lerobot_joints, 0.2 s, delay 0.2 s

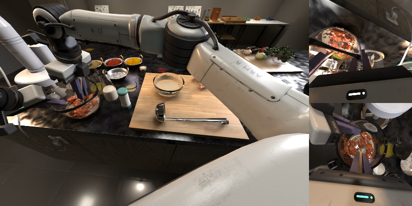R joints 103 -8 -93 51 -78 78 3, 556 131 108, 16 24 -96, 84 -55 0, 11. L joints 77 59 -73 109 63 -66 58, 592 245 63, 61 -16 -78, -2 98 -22, 11. Torso joints 354. Base. Head -22 47. Camera 143 -30 403, 63 -26 -73, -38 -93 0
{"right_j1.pos": 103.2, "right_j2.pos": -7.9, "right_j3.pos": -93.0, "right_j4.pos": 51.3, "right_j5.pos": -77.5, "right_j6.pos": 77.5, "right_j7.pos": 2.5, "right_grip.pos": 9, "left_j1.pos": 77.1, "left_j2.pos": 59.0, "left_j3.pos": -73.0, "left_j4.pos": 108.8, "left_j5.pos": 63.0, "left_j6.pos": -65.5, "left_j7.pos": 57.7, "left_grip.pos": 9, "t1.pos": 354.2, "forward.pos": 0.0, "left.pos": 0.0, "turn_left.pos": 0.0, "pan.pos": -22.0, "tilt.pos": 47.0}

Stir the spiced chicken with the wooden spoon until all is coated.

{"right_j1.pos": 103.8, "right_j2.pos": -9.9, "right_j3.pos": -93.5, "right_j4.pos": 47.0, "right_j5.pos": -78.4, "right_j6.pos": 78.0, "right_j7.pos": -0.1, "right_grip.pos": 1, "left_j1.pos": 76.7, "left_j2.pos": 59.4, "left_j3.pos": -73.0, "left_j4.pos": 108.9, "left_j5.pos": 63.9, "left_j6.pos": -64.7, "left_j7.pos": 57.3, "left_grip.pos": 0, "t1.pos": 354.1, "forward.pos": 0.0, "left.pos": 0.0, "turn_left.pos": 0.0, "pan.pos": -22.0, "tilt.pos": 47.0}
